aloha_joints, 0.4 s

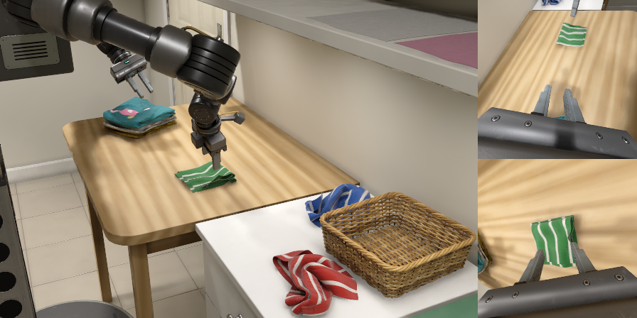R joints 67 44 -104 109 -38 -21 -44, 460 -173 85, 19 41 -89, 12 -91 -40, 51. L joints 55 68 -91 131 -24 -20 37, 394 219 178, 34 -61 -72, -94 -13 -33, 25. Torso joints 864. Camera -36 -1467 691, 37 83 -40, 91 -42 -2
[0.956, 1.190, -1.580, 2.286, -0.424, -0.346, 0.650, 0.23, 1.171, 0.761, -1.808, 1.906, -0.657, -0.368, -0.761, 0.47, 0.864]

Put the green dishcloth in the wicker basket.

[0.956, 1.191, -1.580, 2.286, -0.423, -0.345, 0.650, 0.23, 1.256, 0.460, -1.847, 1.913, -1.005, -0.593, -0.344, 0.50, 0.864]
